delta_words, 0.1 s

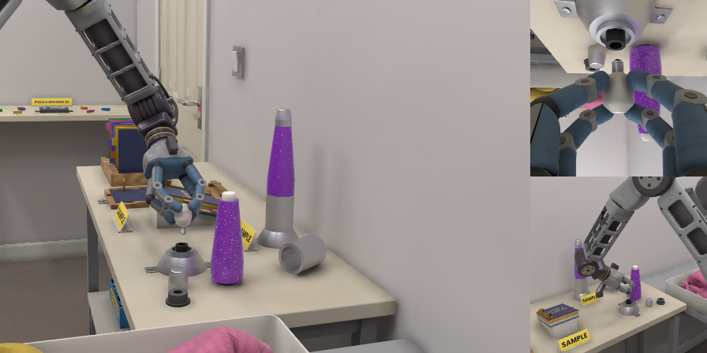R -139 330 1152, 34 64 -69, 89 1 45, 14, tips 19 -15 146, 18 15 146, -18 13 145, -18 -13 145. Camera 439, 1 22 98, 100 -4 0

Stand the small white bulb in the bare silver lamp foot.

R down 7 near 2 tipnear 2 cw 2 tipright 1 close 14t500507498i500491497m500496499r500505499
